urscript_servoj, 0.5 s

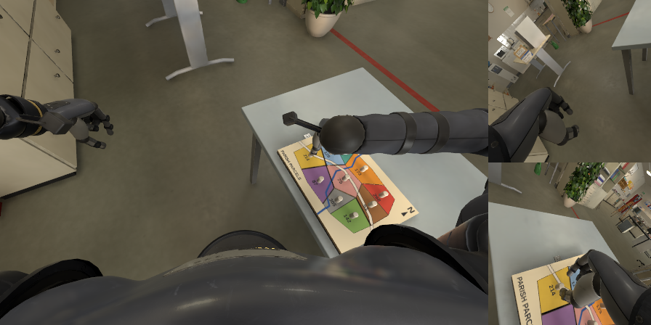R joints 74 61 -97 141 -145 99 -67, 400 -249 65, 0 0 -100, 84 -54 1, 15, tips 15 26 125, 15 68 126, 7 45 73, -10 40 66, -22 39 59. L joints 107 89 -107 136 68 -60 39, 420 301 164, 0 0 -100, -97 24 0, 12, tips 15 -27 124, 15 -66 126, 7 -43 74, -10 -40 66, -21 -39 59. Torso joints 554. Base. Head -6 62. Camera 114 -6 546, 47 -5 -88, -10 -99 0
servoj([1.2913, 1.0702, -1.6870, 2.4584, -2.5335, 1.7196, -1.1671]) # right
rq_move(214) # right
set_thumb([0.015, 0.026, 0.125]) # right
set_index([0.015, 0.068, 0.126]) # right
set_middle([0.007, 0.045, 0.073]) # right
set_ring([-0.010, 0.040, 0.066]) # right
set_little([-0.022, 0.039, 0.059]) # right
servoj([1.8725, 1.5497, -1.8598, 2.3738, 1.1937, -1.0445, 0.6874]) # left
rq_move(223) # left
set_thumb([0.015, -0.027, 0.124]) # left
set_index([0.015, -0.066, 0.126]) # left
set_middle([0.007, -0.043, 0.074]) # left
set_ring([-0.010, -0.040, 0.066]) # left
set_little([-0.021, -0.039, 0.059]) # left
set_torso([0.554])
set_base([0.000, 0.000, 0.0000])
set_head([-0.1024, 1.0824])

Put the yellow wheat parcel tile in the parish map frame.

servoj([1.5184, 1.0955, -1.5337, 2.4684, -2.2101, 1.7809, -1.3101]) # right
rq_move(166) # right
set_thumb([0.015, 0.013, 0.125]) # right
set_index([0.015, 0.080, 0.126]) # right
set_middle([0.007, 0.044, 0.074]) # right
set_little([-0.022, 0.039, 0.060]) # right
servoj([1.8715, 1.5460, -1.8608, 2.3726, 1.1917, -1.0443, 0.6904]) # left
set_middle([0.007, -0.043, 0.073]) # left
set_base([0.000, 0.000, -0.0003])
